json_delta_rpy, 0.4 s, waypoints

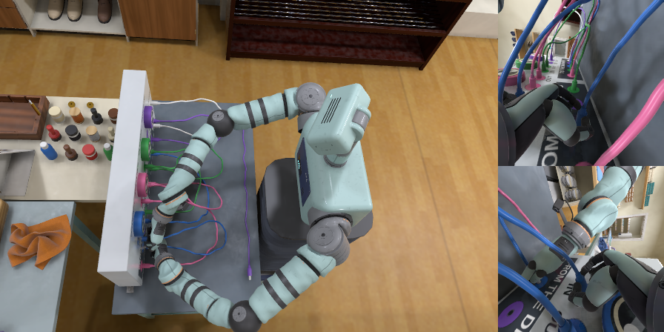R 585 161 158, 57 0 -82, 0 100 0, 5, tips 15 26 90, 16 49 91, 5 38 52. L 584 156 48, 57 -17 -80, 0 98 -21, 6, tips 16 -25 90, 15 -49 91, 6 -38 52. Base. Camera 413 462 1382, -13 -42 -90, -99 4 12

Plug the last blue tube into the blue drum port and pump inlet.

{"right": {"position": {"x": 1.4, "y": -0.3, "z": 0.1}, "rotation": {"roll": 0.1, "pitch": 0.0, "yaw": -0.1}, "grip": 0.00, "thumb": {"thumb_x": 1.1, "thumb_y": 9.6, "thumb_z": -4.0}, "index": {"index_x": 1.0, "index_y": -7.0, "index_z": -4.0}, "middle": {"middle_x": 0.0, "middle_y": 0.0, "middle_z": 1.0}}, "left": {"position": {"x": 1.1, "y": -0.2, "z": 0.0}, "rotation": {"roll": 0.1, "pitch": 0.0, "yaw": 0.1}, "grip": 0.00, "thumb": {"thumb_x": 0.6, "thumb_y": -5.8, "thumb_z": -2.7}, "index": {"index_x": 0.8, "index_y": 4.1, "index_z": -2.0}, "middle": {"middle_x": 0.0, "middle_y": 0.0, "middle_z": -0.1}}}
